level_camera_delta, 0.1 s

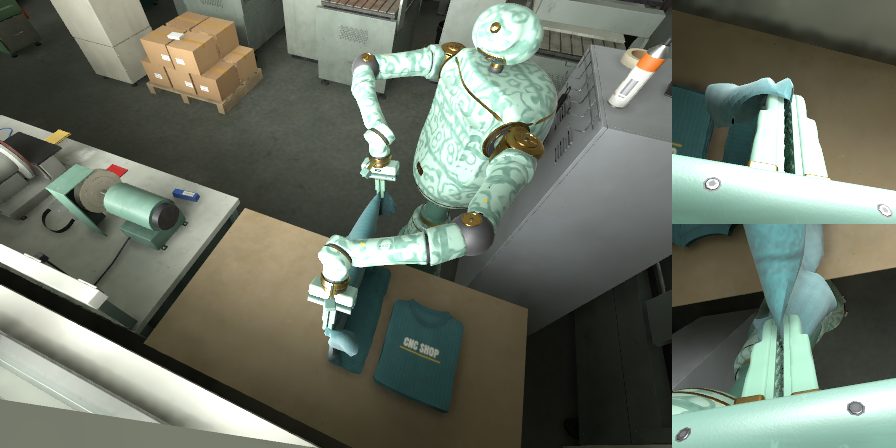R 169 801 707, 14 97 -20, -91 21 36, 3. L -4 802 259, -10 87 -49, -93 8 35, 3. Base. Camera 1283, 2 81 58, 100 -2 0

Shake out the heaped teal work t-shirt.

R499500501500500500501 L499500501500500500497 B513493499
